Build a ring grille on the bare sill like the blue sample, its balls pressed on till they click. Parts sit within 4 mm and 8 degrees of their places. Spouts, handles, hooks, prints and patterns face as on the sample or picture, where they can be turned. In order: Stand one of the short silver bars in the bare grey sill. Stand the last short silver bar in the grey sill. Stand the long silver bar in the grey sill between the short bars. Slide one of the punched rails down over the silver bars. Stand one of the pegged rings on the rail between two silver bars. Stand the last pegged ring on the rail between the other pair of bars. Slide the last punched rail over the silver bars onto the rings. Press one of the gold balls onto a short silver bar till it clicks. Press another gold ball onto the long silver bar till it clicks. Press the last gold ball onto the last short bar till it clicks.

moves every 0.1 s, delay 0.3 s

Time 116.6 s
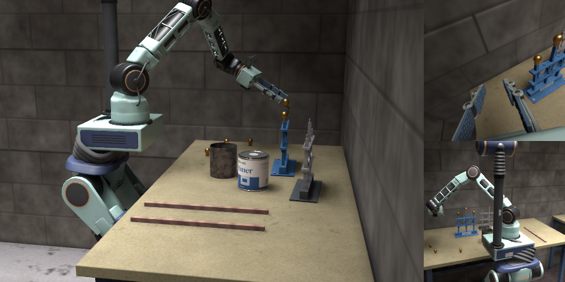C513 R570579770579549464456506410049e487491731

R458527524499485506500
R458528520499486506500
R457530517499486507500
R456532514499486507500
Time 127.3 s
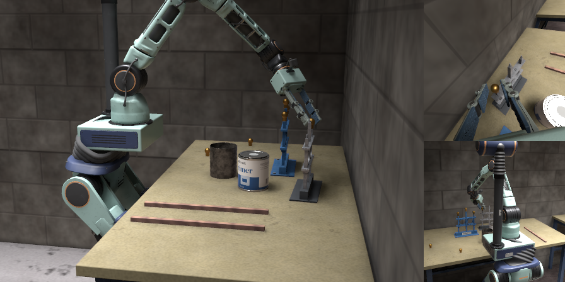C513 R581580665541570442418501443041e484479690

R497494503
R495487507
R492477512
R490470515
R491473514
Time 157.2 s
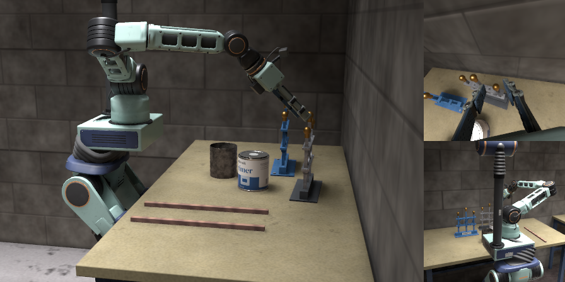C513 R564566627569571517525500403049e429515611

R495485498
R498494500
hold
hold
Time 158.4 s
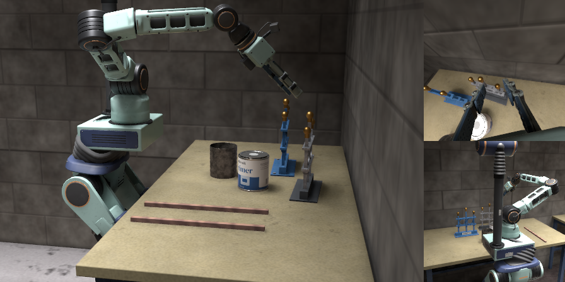C513 R558552626569571517525500403049e423511614

hold
hold
hold
hold
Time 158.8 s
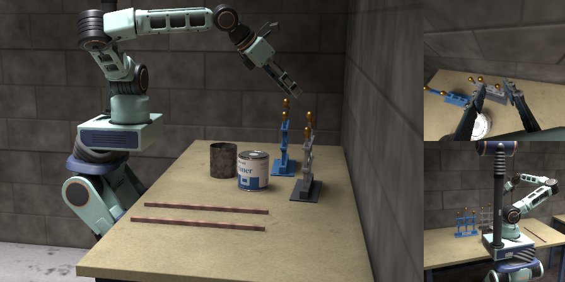C513 R558552626569571517525500403049e423511614

done
